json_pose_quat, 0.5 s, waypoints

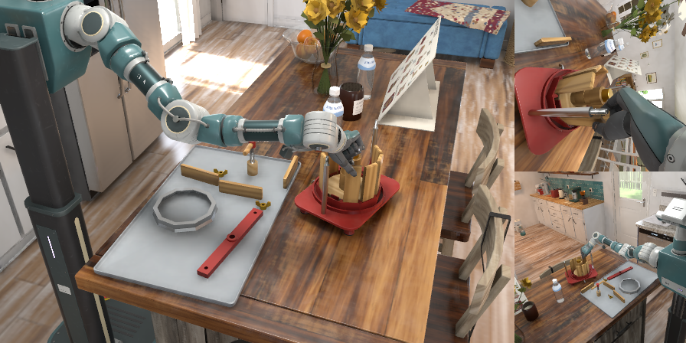R 90 -828 166, 17 -48 -86, 97 25 5, 0, tips 15 38 125, 16 58 125, 6 45 63, -10 43 56, -22 42 51. Base. Camera -1012 -1026 904, 77 32 -56, 37 -93 -2
{"arm": {"position": [0.090, -0.828, 0.166], "rotation": [0.223, 0.596, 0.758, -0.142], "gripper": 0.000, "thumb": [0.015, 0.038, 0.125], "index": [0.016, 0.058, 0.125], "middle": [0.006, 0.045, 0.063], "ring": [-0.010, 0.043, 0.056], "little": [-0.022, 0.042, 0.051]}, "base": [0.000, 0.000, 0.000]}

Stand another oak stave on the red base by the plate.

{"arm": {"position": [0.089, -0.828, 0.159], "thumb": [0.016, 0.049, 0.121], "index": [0.018, 0.048, 0.121], "little": [-0.021, 0.041, 0.052]}}
